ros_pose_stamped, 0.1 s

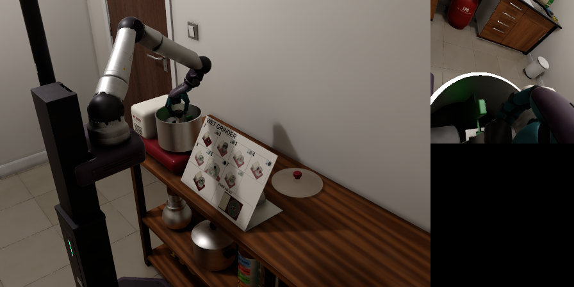R 482 207 234, 0 0 -100, -79 61 0, 34, tips 14 24 124, 24 74 125, 6 73 125, -10 40 63, -21 39 57. Base. Camera -463 -1245 1054, 54 68 -50, 77 -63 -3
pose: {position: {x: 0.4821, y: 0.2068, z: 0.2341}, orientation: {x: -0.442, y: 0.897, z: 0.001, w: 0.003}}
gripper: {position: 0.0344}
thumb: {thumb_x: 0.0140, thumb_y: 0.0238, thumb_z: 0.1236}
index: {index_x: 0.0236, index_y: 0.0735, index_z: 0.1250}
middle: {middle_x: 0.0064, middle_y: 0.0728, middle_z: 0.1250}
ring: {ring_x: -0.0097, ring_y: 0.0399, ring_z: 0.0632}
little: {little_x: -0.0210, little_y: 0.0389, little_z: 0.0570}
base: {forward: 0.0000, left: 0.0000, turn_left: 0.000}

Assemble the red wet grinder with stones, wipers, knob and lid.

pose: {position: {x: 0.4800, y: 0.2052, z: 0.2343}, orientation: {x: -0.144, y: 0.990, z: 0.000, w: 0.002}}
gripper: {position: 0.0194}
thumb: {thumb_x: 0.0190, thumb_y: 0.0558, thumb_z: 0.1126}
index: {index_x: 0.0219, index_y: 0.0572, index_z: 0.1209}
middle: {middle_x: 0.0054, middle_y: 0.0539, middle_z: 0.1181}
ring: {ring_x: -0.0097, ring_y: 0.0399, ring_z: 0.0602}
little: {little_x: -0.0200, little_y: 0.0389, little_z: 0.0552}
base: {forward: -0.0001, left: -0.0001, turn_left: 0.000}
